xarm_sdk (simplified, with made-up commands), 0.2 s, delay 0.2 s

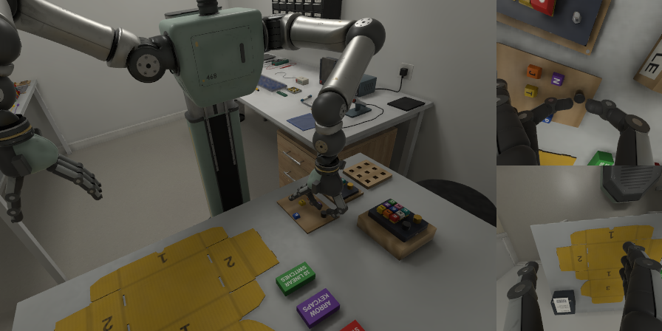R 420 -525 263, 0 0 -100, 0 100 0, 126, tips 0 -75 145, 23 74 147, 0 74 147, -23 74 147. L 556 66 25, 0 -1 -100, 96 27 0, 16, tips 0 18 129, 23 -102 129, 0 -16 131, -23 -100 131. Base. Camera 998 -339 603, -76 33 -56, 46 88 -10
right.set_servo_cartesian([420.3, -525.3, 262.5, 179.9, 0.0, -180.0])
right.set_gripper_position(850)
right.move_thumb(0.0, -75.3, 145.1)
right.move_index(23.0, 73.6, 146.7)
right.move_middle(0.0, 73.6, 146.7)
right.move_ring(-23.0, 73.6, 146.7)
left.set_servo_cartesian([556.5, 66.5, 25.4, 179.8, 0.4, 105.8])
left.set_gripper_position(109)
left.move_thumb(0.0, 17.8, 129.0)
left.move_index(23.0, -102.2, 129.4)
left.move_middle(0.0, -16.0, 130.8)
left.move_ring(-23.0, -100.1, 131.5)
base.move(0.0, 0.0, 0.0)

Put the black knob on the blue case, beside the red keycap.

right.set_servo_cartesian([420.5, -525.2, 262.4, 180.0, 0.0, -179.9])
left.set_servo_cartesian([556.6, 67.1, 18.6, 179.8, 0.4, 105.8])
left.set_gripper_position(107)
left.move_thumb(0.0, 18.0, 129.2)
left.move_index(23.0, -102.0, 129.6)
left.move_middle(0.0, -16.4, 130.9)
left.move_ring(-23.0, -102.5, 128.9)
